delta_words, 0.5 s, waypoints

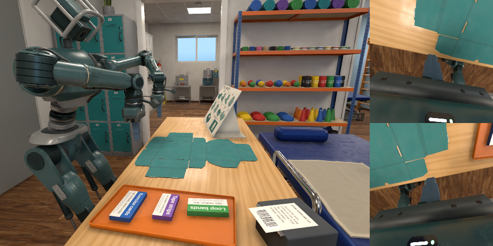R -185 256 784, 1 100 0, -9 0 -100, 0. L -146 260 1200, 0 100 0, -10 0 -99, 0. Base. Camera 386, 0 25 97, 100 1 0

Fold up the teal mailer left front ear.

R right 7 down 74 near 3 cw 1 open 1 L right 9 down 76 tipaway 0 B500500500
